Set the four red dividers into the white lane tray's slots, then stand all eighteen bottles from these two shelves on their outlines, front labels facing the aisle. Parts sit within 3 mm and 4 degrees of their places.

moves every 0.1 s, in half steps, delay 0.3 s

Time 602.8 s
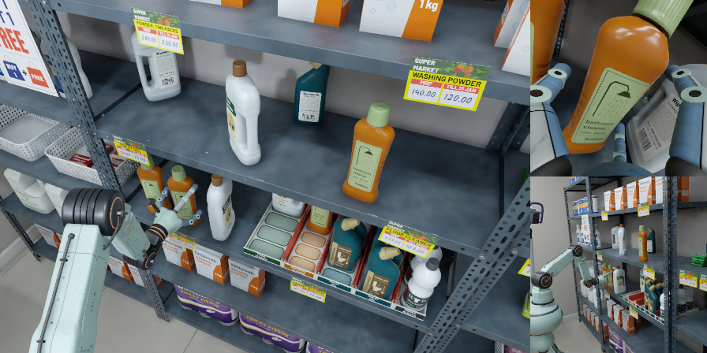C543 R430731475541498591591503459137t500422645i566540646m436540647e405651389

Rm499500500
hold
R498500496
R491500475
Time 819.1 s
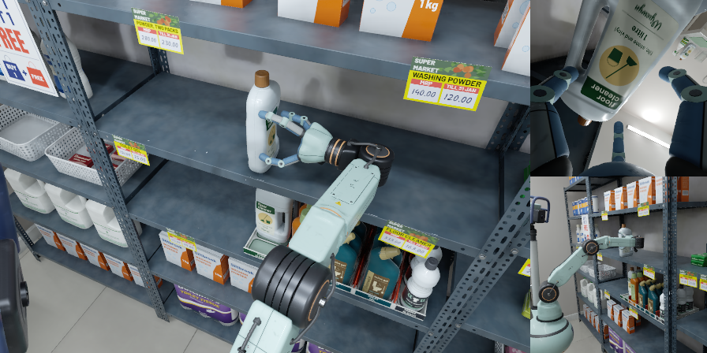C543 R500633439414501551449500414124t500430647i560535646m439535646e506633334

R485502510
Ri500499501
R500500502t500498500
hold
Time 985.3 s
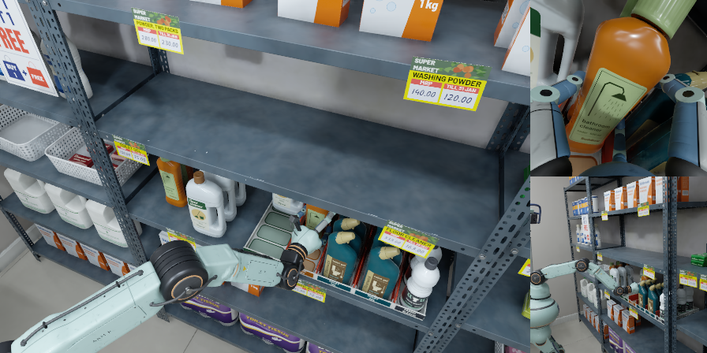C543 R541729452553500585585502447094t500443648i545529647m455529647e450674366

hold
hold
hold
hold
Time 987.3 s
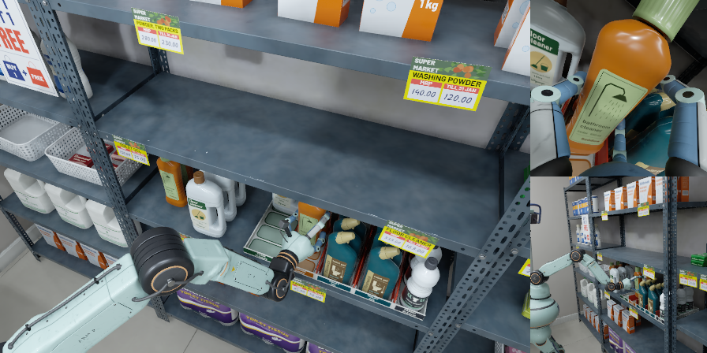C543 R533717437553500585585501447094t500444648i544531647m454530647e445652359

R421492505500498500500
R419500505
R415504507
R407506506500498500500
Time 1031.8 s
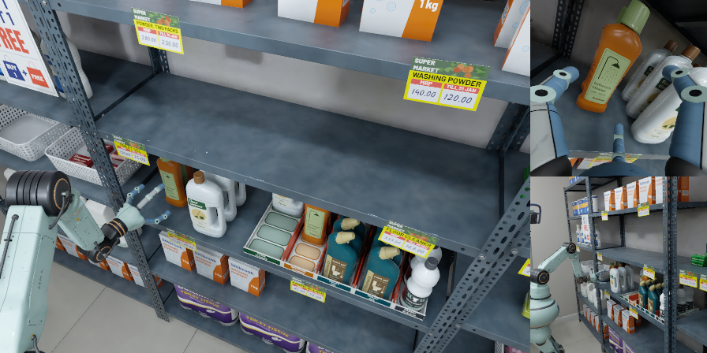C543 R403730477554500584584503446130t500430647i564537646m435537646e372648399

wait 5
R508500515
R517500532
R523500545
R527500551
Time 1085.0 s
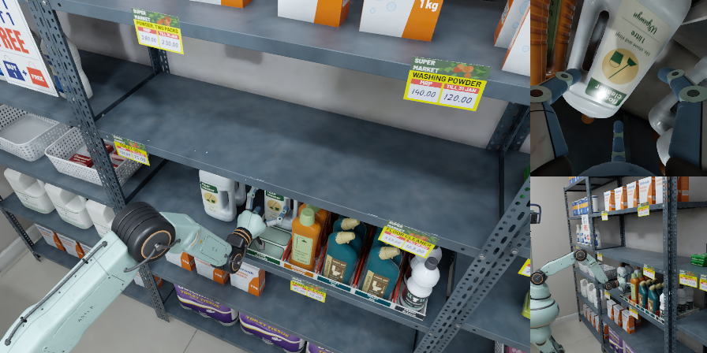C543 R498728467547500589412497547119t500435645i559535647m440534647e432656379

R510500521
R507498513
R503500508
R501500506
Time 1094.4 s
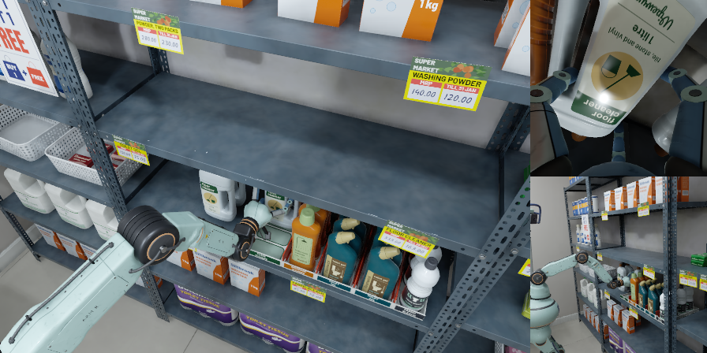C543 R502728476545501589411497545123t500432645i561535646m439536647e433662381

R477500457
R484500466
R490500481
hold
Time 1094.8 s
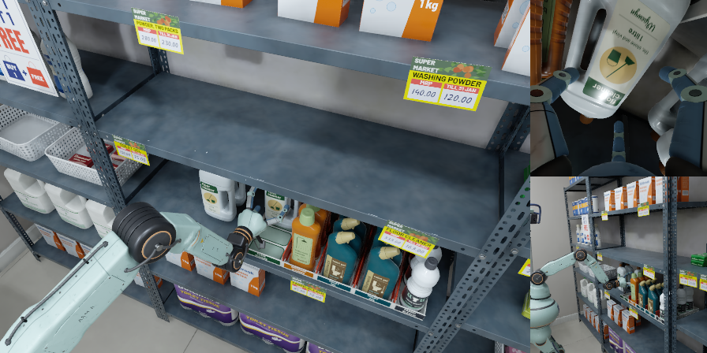C543 R497728467545501589411497545123t500432645i561535646m439536647e432656378

hold
hold
hold
R480500500
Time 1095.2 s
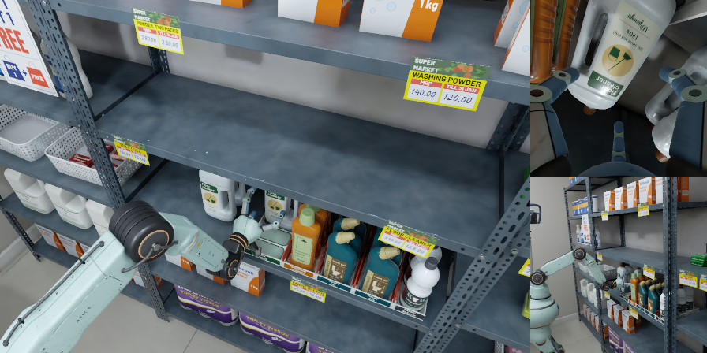C543 R494728462545501589411497545123t500432645i561535646m439536647e432653377

R456500499500502500500
R432500499500504500500
R413502501500504500500
R407502500500506498500
R403502499
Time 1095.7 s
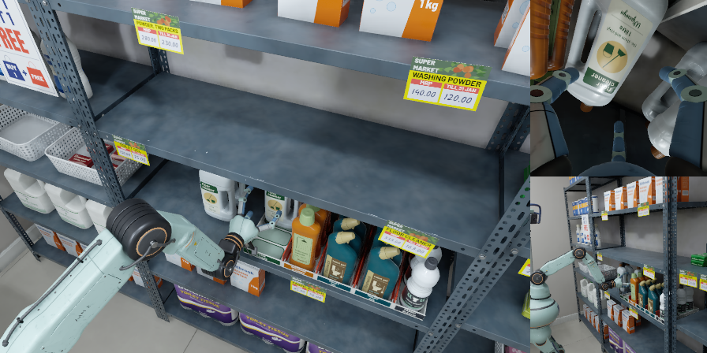C543 R490727462545500589411497545123t500432645i561535646m439536647e430652378

R401502499502504500500
R403502501502506500500
R403502503500506500500
R403502505500504500500
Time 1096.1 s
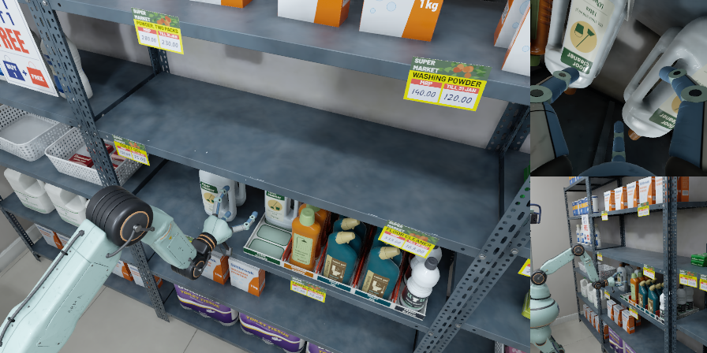C543 R469728462548500587413497548123t500432645i561535646m439536647e419647383

R408502510500504500500
R418502515500504498500
R442502520498504496500
R465502522497504494500
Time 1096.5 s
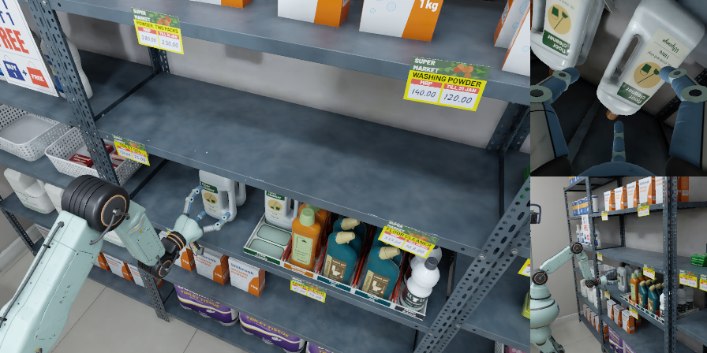C543 R448728462552500585415497552123t500432645i561535646m439536647e406645390

R484500514
hold
hold
hold
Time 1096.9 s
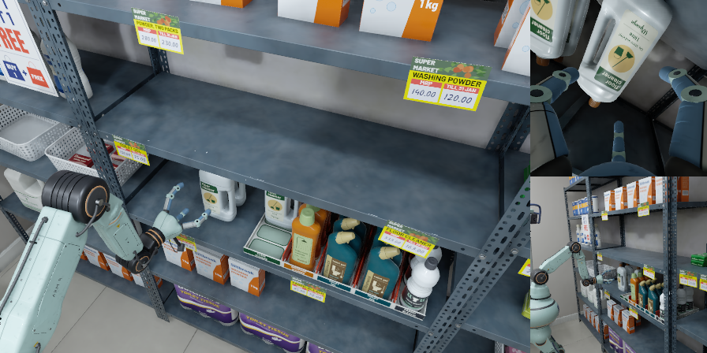C543 R434729466555499584416500555123t500432645i561535646m439536647e395645394

hold
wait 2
R512500517500498500500
R526500535500496500500
R533500546500496502500
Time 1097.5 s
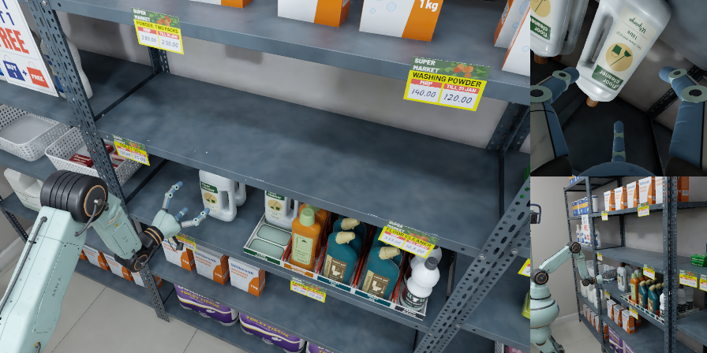C543 R434729467555499584416500555123t500432645i561535646m439536647e394645394

R535498550502496502500
R531500548
R528500541500498500500
R524500537
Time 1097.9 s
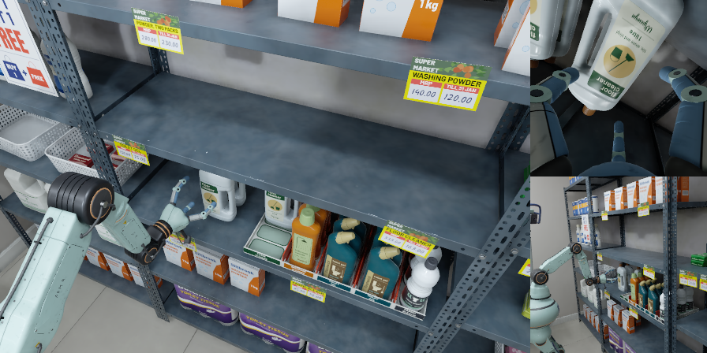C543 R440728475553499585415500553123t500432645i561535646m439536647e397647394

R521500530
R517500528
R513498526
R508500515
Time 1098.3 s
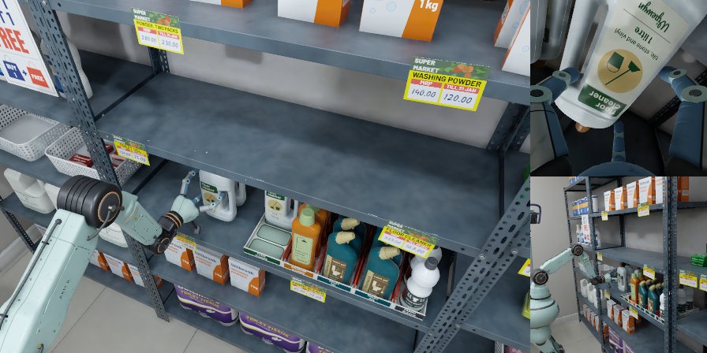C543 R446728484552499586414499552123t500432645i561535646m439536647e400651396

hold
hold
hold
hold
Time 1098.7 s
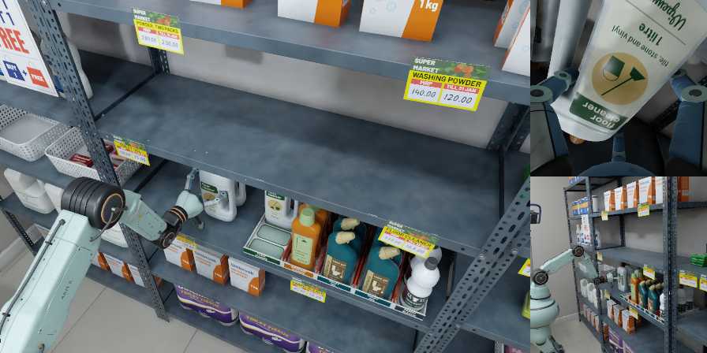C543 R448728488552499586414500552122t500433645i561535646m439536647e401653396

Rt500503501i488493500m510494500
Rt500521501i488493501
Rt500520501i486492501m510494500
Ri484488500m510493499
Ri482484501m512489500
Ri485485500
Ri490487500m507491500
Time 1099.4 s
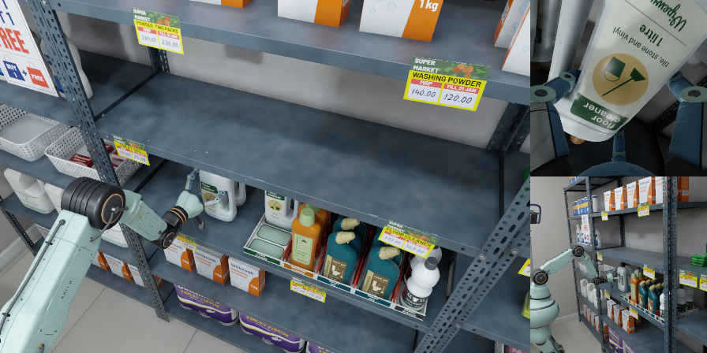C543 R448728488552499585415499552110t500439647i554534646m446533647e402653396

Rt500516499i494488500m504493500
Ri496489500m502493500
hold
hold
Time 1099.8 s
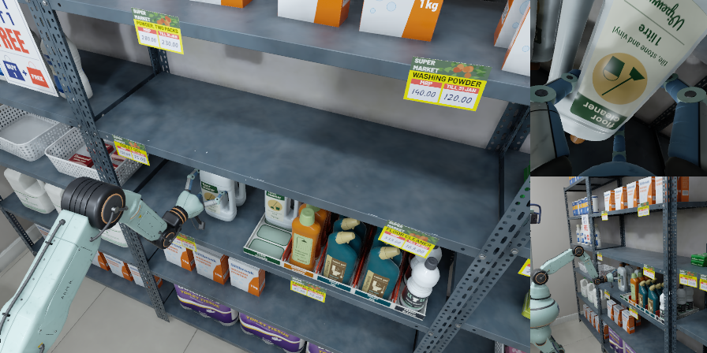C543 R448728488552499586414499552104t500438647i549532647m450531647e402653396

Rt500520500
Rt500521500
hold
hold
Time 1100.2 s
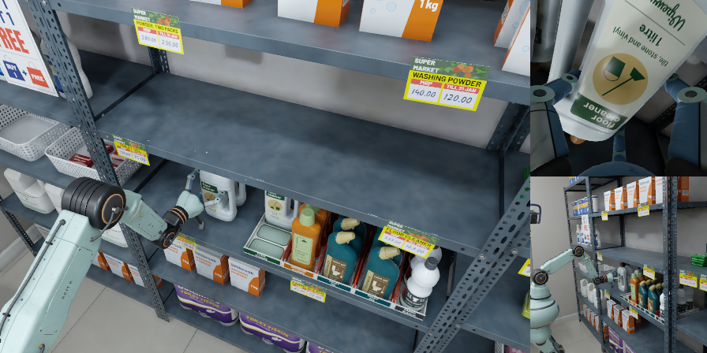C543 R448728488552499586414499552105t500438646i550532647m449532647e402653396

Ri495488500
Rm503492500
hold
hold
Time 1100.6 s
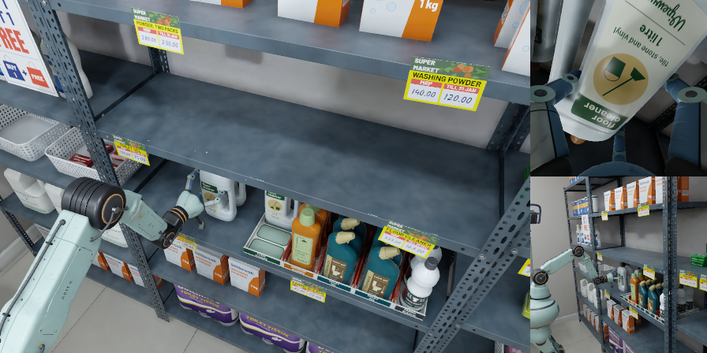C543 R448728488552499586414499552104t500439646i550532647m449532646e402653396

hold
R498498500
R500494500
R500490500
R500486500
R500480500
R500476500
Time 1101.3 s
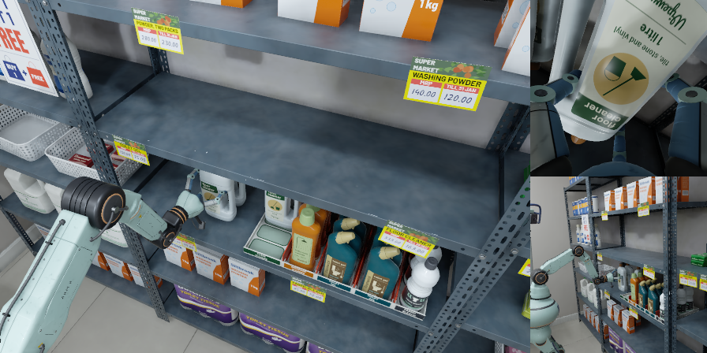C543 R448728488552499586414499552104t500439646i550533647m450533646e402653396

R500484500498500500500
R500488498
hold
R498494498500500496500
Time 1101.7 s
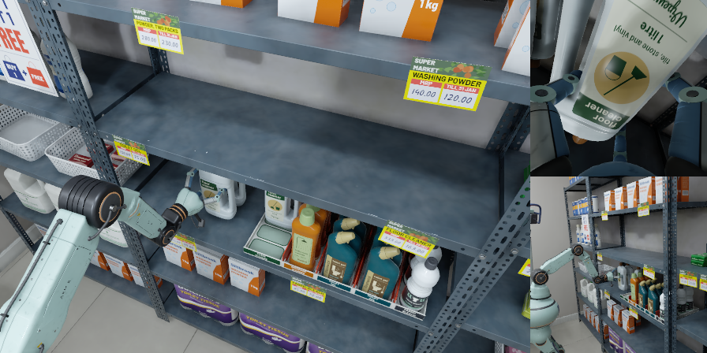C543 R448725489552500586414499552104t500440646i552533647m451534646e401651395

hold
hold
hold
hold
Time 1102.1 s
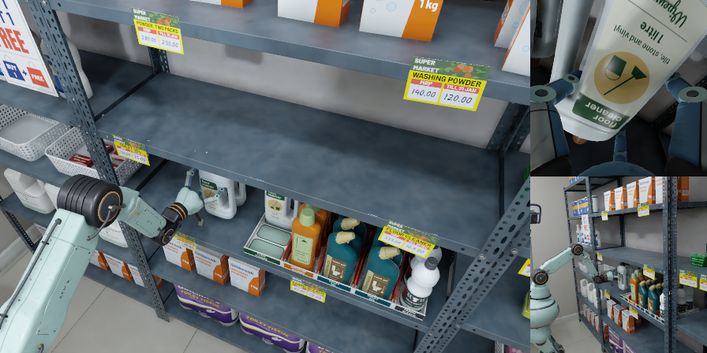C543 R448725488552500586414499552104t500440646i552533647m451534646e401650395

hold
R500494498
hold
hold
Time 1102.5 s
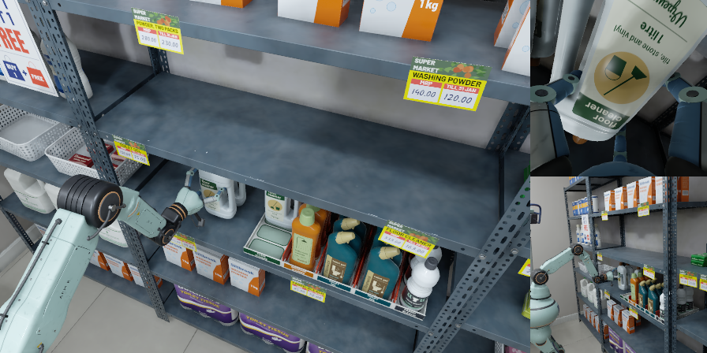C543 R448725488552500586414499552104t500440646i552533647m451534646e401650395

hold
R516492484
R534486467
R553480454
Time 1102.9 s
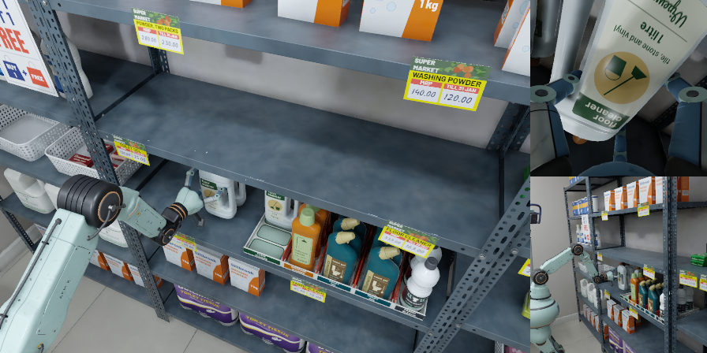C543 R448724488552500586414499552104t500440646i552533647m451534646e401650395

R564478445
R567478441
R565478443
R560482446500500500500
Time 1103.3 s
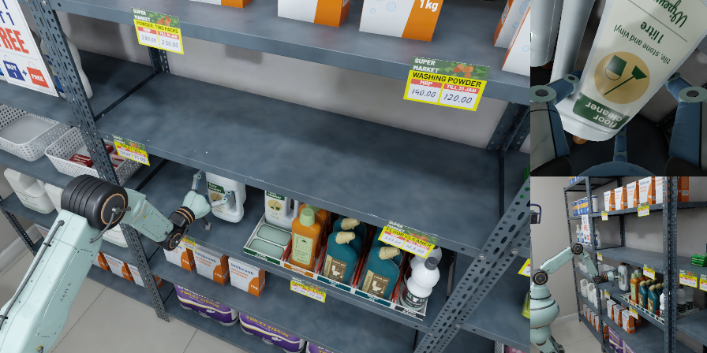C543 R457722481552500586414499552104t500440647i552533647m451534646e405647391

R560484448
R562484446
R567484443
R567484443
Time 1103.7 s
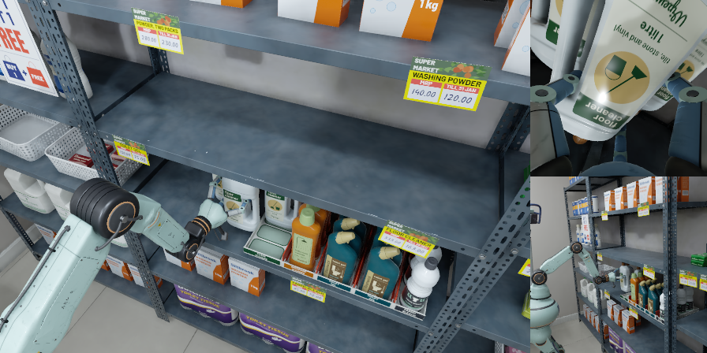C543 R471719469551500586414499551104t500440647i552533647m451534646e414643383

R562486446
R548492465500500500500
R534500488
R523516513
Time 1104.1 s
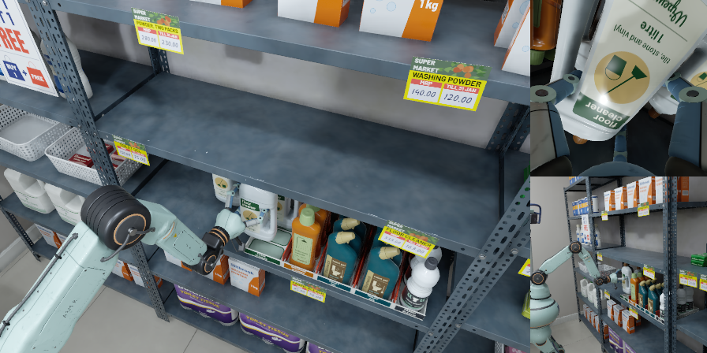C543 R486717456551500586414499551104t500440647i552533647m452534646e423640376

R517528532
R514530536
R511522527
R505510513
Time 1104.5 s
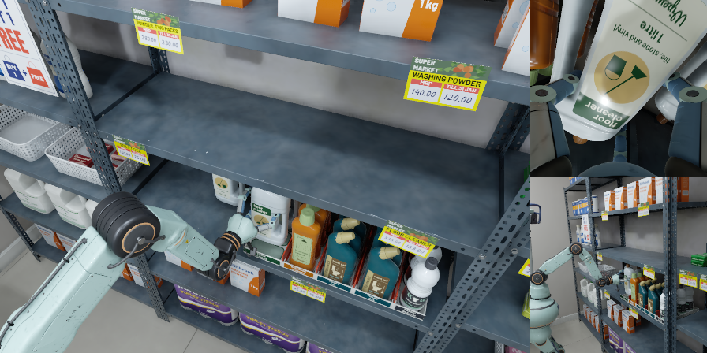C543 R493719455551500586414498551104t500440647i552532647m452534646e428643373

hold
hold
hold
hold
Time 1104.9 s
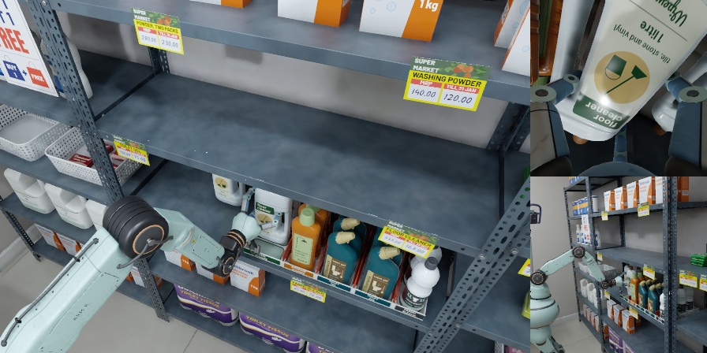C543 R495724461551500586414498551104t500440647i552532647m452534646e430650377

hold
hold
R502498504500498498500
R503502508
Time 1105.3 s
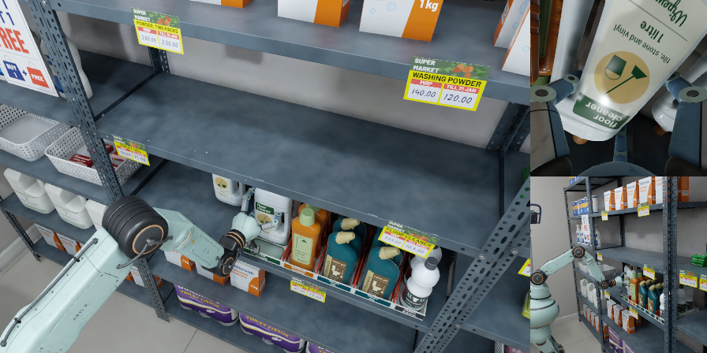C543 R495724460551500586414498551104t500440647i552532647m452534646e430650377

R505504511
R503504510
hold
R500498500
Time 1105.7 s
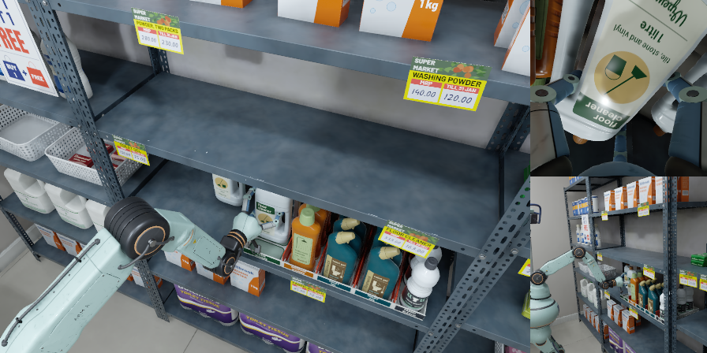C543 R496725462551500586414498551104t500440647i552532647m452534646e430651377

hold
hold
hold
hold
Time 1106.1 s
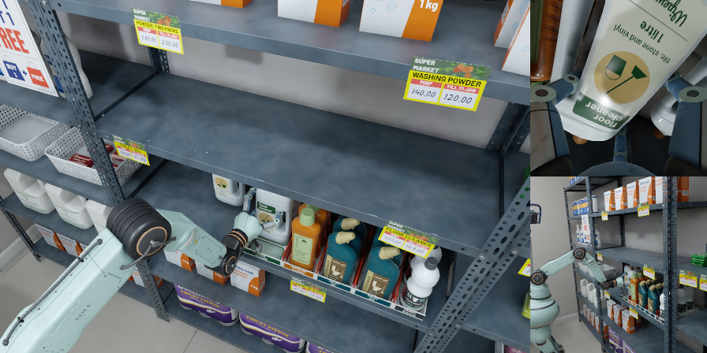C543 R496726463551500586414498551104t500440647i552532647m452534646e430653378

hold
R498496500500500500500
hold
R498498500
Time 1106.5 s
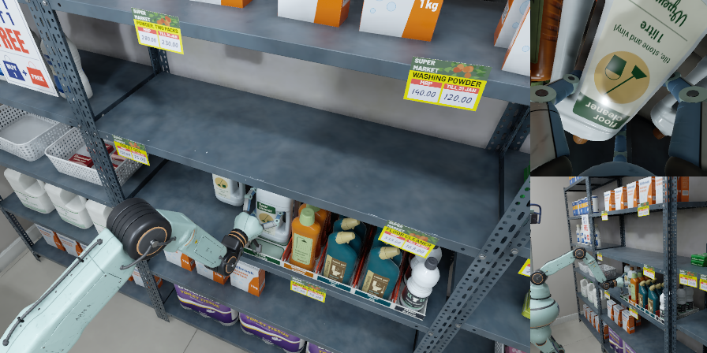C543 R496726463551500586414498551104t500440647i552532647m452534646e430653378

hold
R500498500
R500498500
hold
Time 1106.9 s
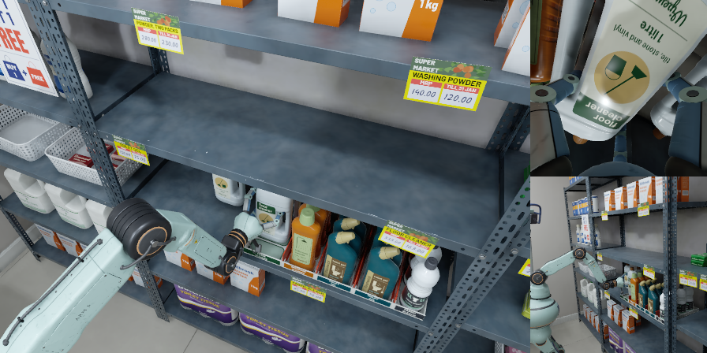C543 R496727463551500586414497551104t500440647i552532647m452534646e430653378

hold
hold
R498498498t500512500i495493500m500494500
hold
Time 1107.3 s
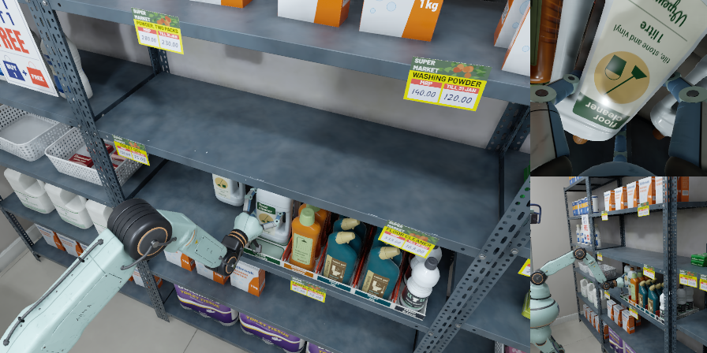C543 R496727463551500586414497551104t500440647i552532647m452534646e431653378

R498500500
hold
R498500500
Rt500507500i498495500m501496500
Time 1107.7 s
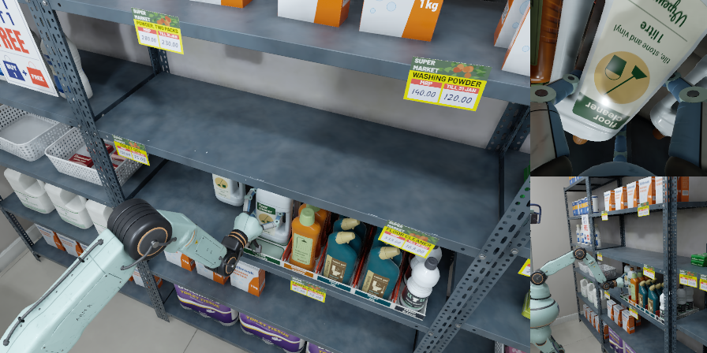C543 R496727463551500586414497551105t500439646i552533646m451534646e431653378

R500500500
hold
hold
hold
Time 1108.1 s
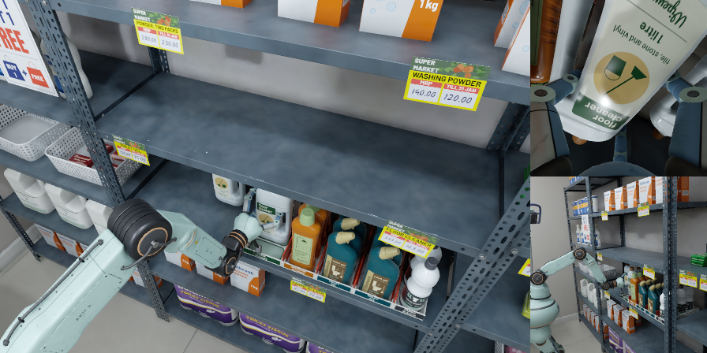C543 R496727463551500586414498551106t500438646i552533646m451534646e431654379

hold
R500500502t500506500i499496500
hold
hold
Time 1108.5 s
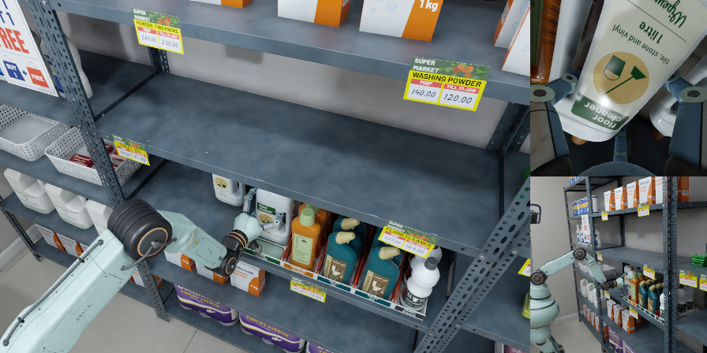C543 R496727463551500586414498551106t500438646i552533646m451534646e431654379

R498500502
hold
R500500502
hold
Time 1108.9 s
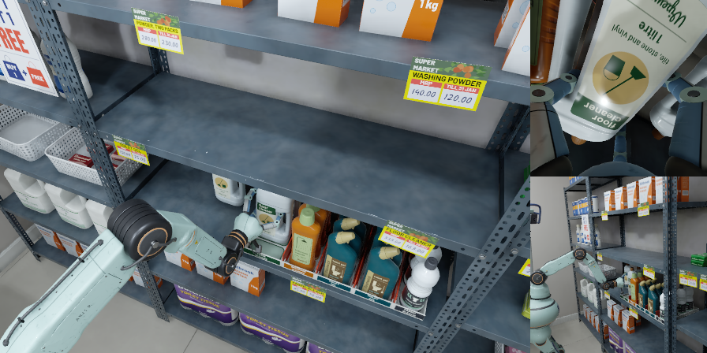C543 R496727463551500586414498551106t500437646i552533646m451534646e431654379

hold
hold
Ri499498500m501498500
hold
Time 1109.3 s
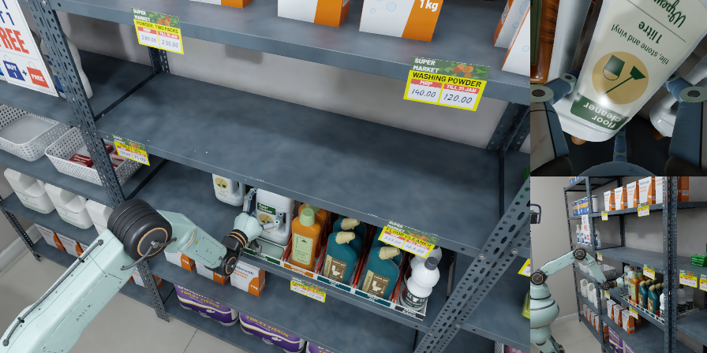C543 R496727463551500586414498551106t500437646i552532646m451533646e431654379

Rt500504500
hold
hold
Rt500501500i502501500m498501500
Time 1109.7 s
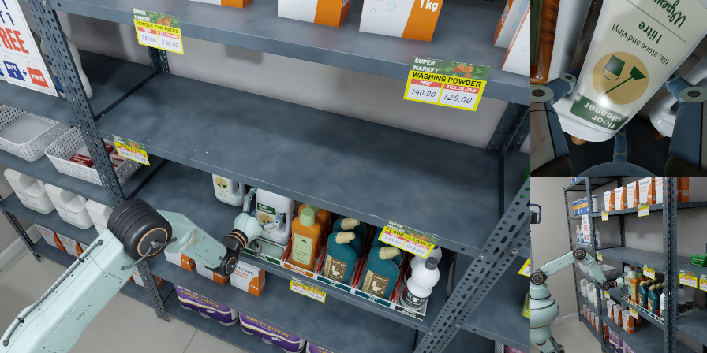C543 R496727463551500586414498551106t500437646i552533646m451534646e431654379

hold
Rt500501500
Rt500501500i502501500m498501500
R500504500i502501500m498501500
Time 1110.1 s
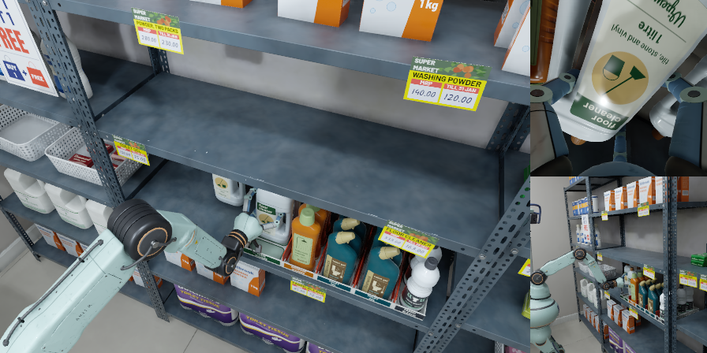C543 R496727463551500586414498551108t500436645i552533646m450534646e431654379

Rm498501500
R500502500502500502500i502501500m498501500
Rm498501500
R500500500500500500500
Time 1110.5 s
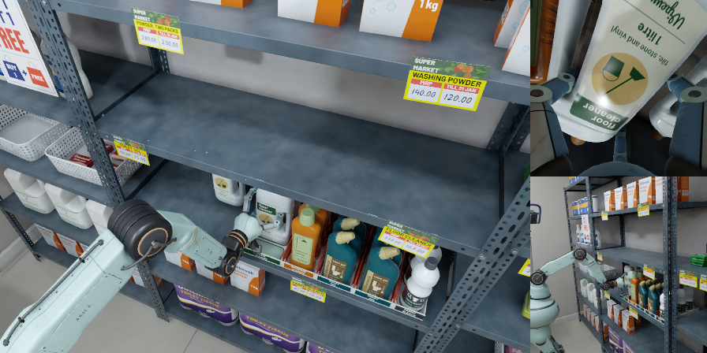C543 R496727463551500586414498551111t500436645i554534646m449535646e431654379

Ri502501500m498501500
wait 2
Ri501501500m499501500
Rm499501500
R500500502i501501500m499501500
Rm499501500
Ri501500500m499501500
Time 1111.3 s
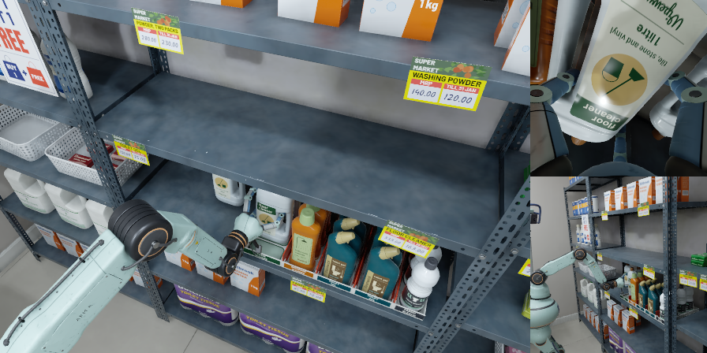C543 R496727463551500586414497551116t500436645i557536646m445537646e431654379

Rt500501500i501500500m498501500
hold
Ri501501500
R498502502i502501500m498501500
hold
R498500502t500501500
R498500502
R498500502
R498500502
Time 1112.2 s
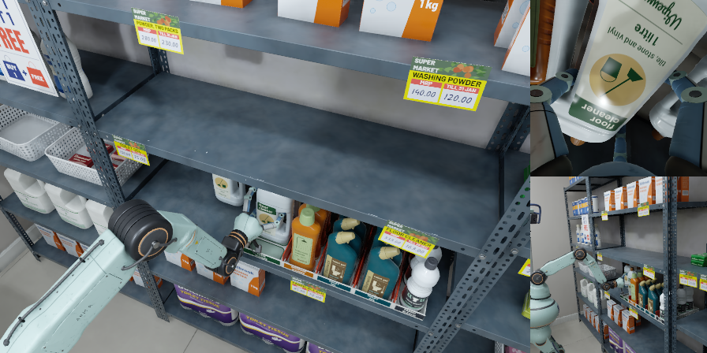C543 R496728464551500586414497551121t500435645i559537646m442539646e431654379

R498500502
hold
hold
hold
R498500502
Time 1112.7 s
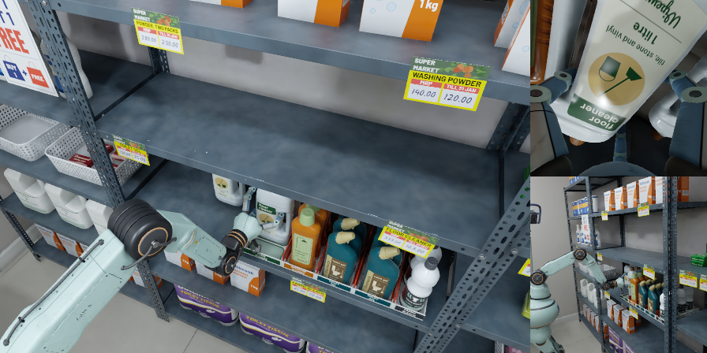C543 R496728464551500586414497551122t500434645i559537646m442539646e431654379

hold
R500500500
R502500500
R504500498
R504500496
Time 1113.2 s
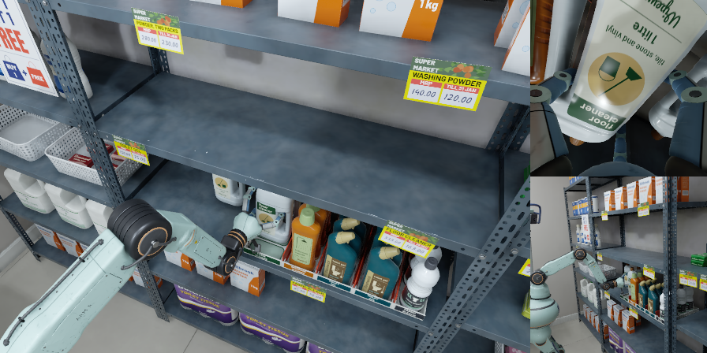C543 R496728464551500586414497551122t500433645i559537646m442539646e430654379

R500500496t500501500
R497500494
R495500487
R492500481
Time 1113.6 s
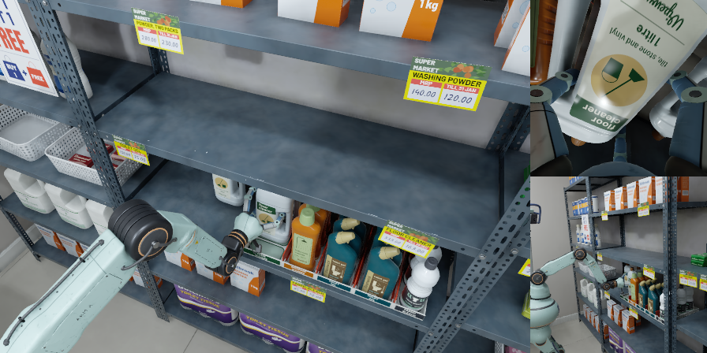C543 R496728464551500586414497551121t500435645i559537646m442539646e431655379

R487498472
R482498464i501499500m498498500
R477500453
R473500449i501499500m498497500
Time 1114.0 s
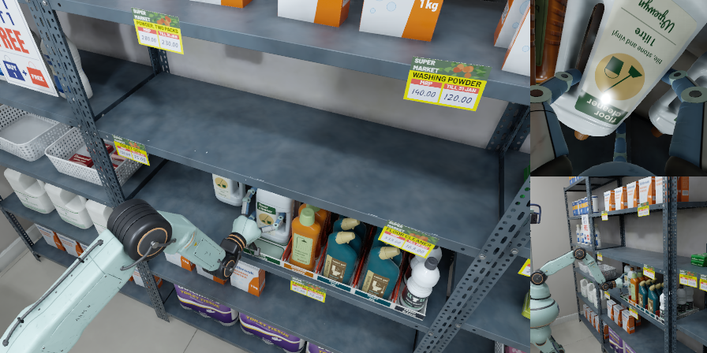C543 R495728460551500586414497551121t500435645i559537646m442539646e431653378

R477498455i501499500m498498500
R481500468
R490500483
hold
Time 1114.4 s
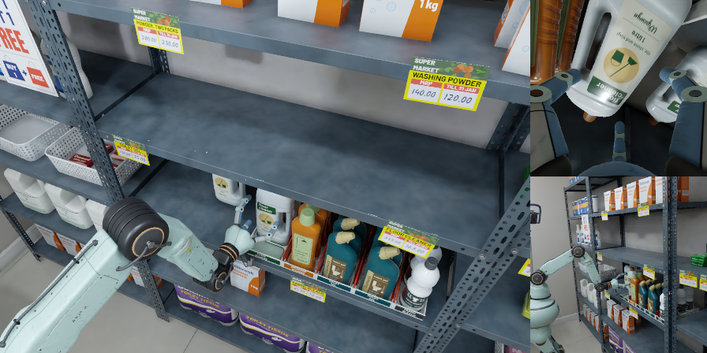C543 R489727450551500586414497551121t500435645i560536646m440537646e431649375

hold
hold
hold
R483500510t500495502i500499500m500499500
R465502524
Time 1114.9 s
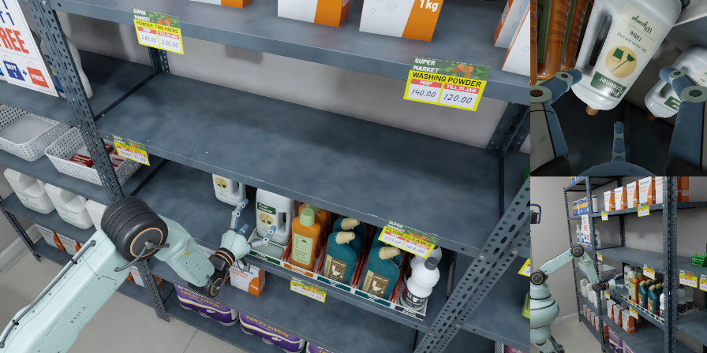C543 R488727447551500586414497551121t500435645i561536646m439536646e431647374

R446502538
R431502547
R424502550
R422502552
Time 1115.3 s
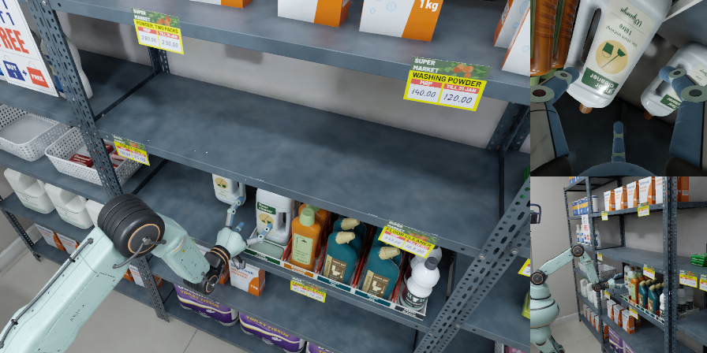C543 R484728449551500586414497551124t500431646i561535646m439535646e429647376

R422502554498502500500
R421500556
R423500556
R427502558
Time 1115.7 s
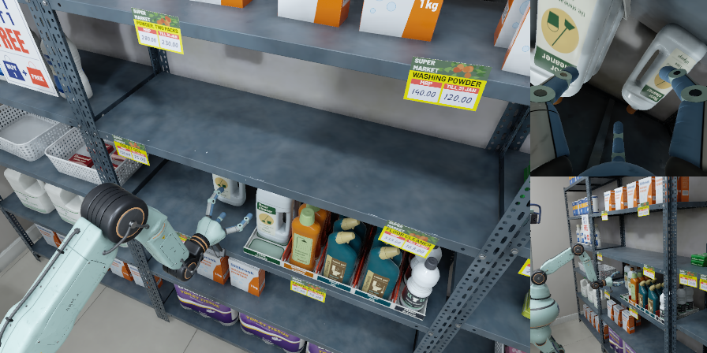C543 R466728462551500586414497551124t500430647i561535646m439535646e418647384

R435502561500500498500
R445502560
R464500552498500498500
R484500536498500498500
